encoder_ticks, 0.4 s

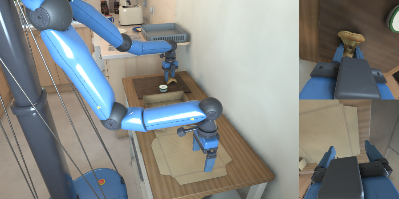R joints 19 17 89 0 -105 -19, 512 -362 80, 0 0 -100, 0 -100 0, 94. L joints 16 37 46 0 -83 -96, 617 369 28, -1 0 -100, -99 -16 1, 34. Torso joints 789. Base. Camera 197 -880 717, 19 82 -54, 97 -23 -1
2261,2238,3055,2048,850,1835,94,2229,2471,2571,2047,1099,950,34,789,0,0,2048

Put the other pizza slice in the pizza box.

2261,2239,3055,2048,850,1835,94,2194,2393,2832,2047,917,985,34,789,0,0,2048
